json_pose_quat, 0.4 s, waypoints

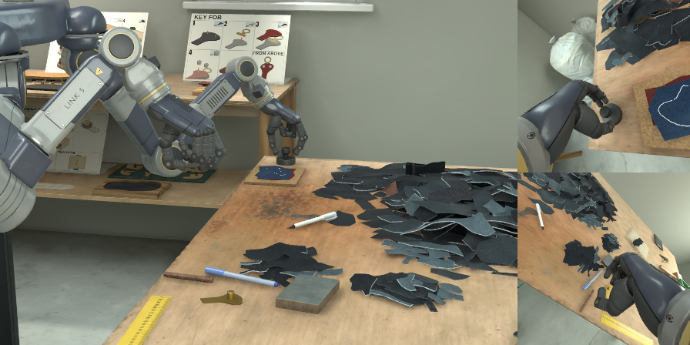R 470 -274 173, 0 0 -100, 100 9 0, 10, tips 18 29 106, 18 65 108, 6 43 74, -10 40 66, -22 39 59. L 497 502 37, 0 0 -100, -94 -34 0, 37, tips 15 -21 124, 23 -73 125, 6 -73 125, -10 -40 66, -21 -39 60. Base. Camera 851 -1585 532, -19 95 -25, 98 20 0
{"right": {"position": [0.470, -0.274, 0.173], "rotation": [0.001, -0.676, -0.737, 0.000], "gripper": 0.010, "thumb": [0.018, 0.029, 0.106], "index": [0.018, 0.065, 0.108], "middle": [0.006, 0.043, 0.074], "ring": [-0.010, 0.040, 0.066], "little": [-0.022, 0.039, 0.059]}, "left": {"position": [0.497, 0.502, 0.037], "rotation": [0.001, 0.820, -0.572, -0.001], "gripper": 0.037, "thumb": [0.015, -0.021, 0.124], "index": [0.023, -0.073, 0.125], "middle": [0.006, -0.073, 0.125], "ring": [-0.010, -0.040, 0.066], "little": [-0.021, -0.039, 0.060]}, "base": [0.000, 0.000, 0.000]}

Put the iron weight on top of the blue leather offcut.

{"right": {"gripper": 0.011}, "left": {"position": [0.497, 0.502, 0.038], "gripper": 0.025, "thumb": [0.015, -0.026, 0.124], "index": [0.023, -0.065, 0.125], "middle": [0.006, -0.067, 0.125]}}
